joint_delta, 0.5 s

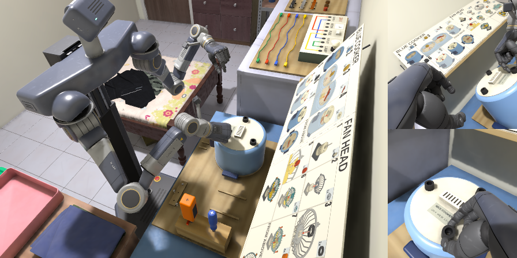R joints 19 56 -70 100 46 -67 59, 461 103 190, -17 48 -86, 94 34 0, 11, tips 15 28 124, 15 61 125, 7 45 63, -10 43 56, -22 42 51. L joints 89 37 -25 110 101 -98 -39, 364 360 313, 50 -36 -79, -64 46 -62, 22, tips 15 -21 124, 15 -73 126, 7 -44 74, -10 -40 66, -21 -40 59. Torso joints 592. Base. Camera 758 -603 1003, -37 60 -71, 90 42 -10

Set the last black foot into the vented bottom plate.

R500500500500500500500507t500495500i500505500m500500500r500499500l501499500 L500500500500500500500501t501500500i500500500m500500500r500500500l500500500 B500500500
